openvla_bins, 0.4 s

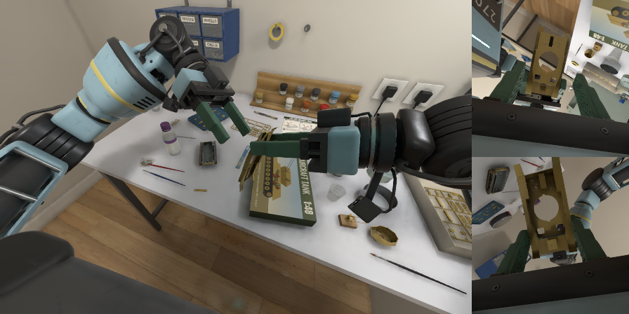R 52 -23 276, -83 -4 55, -54 28 -79, 57. L -4 -47 308, 56 83 -9, 54 -27 80, 66. Base. Head 16 46. Camera 429, 0 -69 -72

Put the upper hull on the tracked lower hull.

128 128 128 128 128 128 122 138 142 125 130 128 128 152 128 128 128 128 128
